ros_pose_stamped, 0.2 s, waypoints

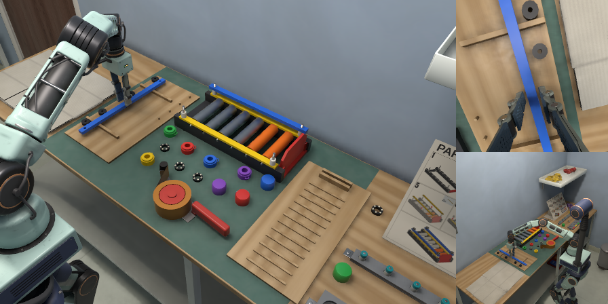R 592 318 56, -1 0 -100, 0 100 0, 29. Base. Camera -102 -668 924, 57 42 -70, 61 -79 2
pose: {position: {x: 0.5917, y: 0.3181, z: 0.0561}, orientation: {x: 0.000, y: -1.000, z: 0.000, w: 0.004}}
gripper: {position: 0.0295}
base: {forward: 0.0000, left: 0.0000, turn_left: 0.000}

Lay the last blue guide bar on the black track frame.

pose: {position: {x: 0.5925, y: 0.3187, z: 0.0461}, orientation: {x: 0.000, y: -1.000, z: 0.000, w: -0.001}}
base: {forward: 0.0000, left: -0.0001, turn_left: 0.000}
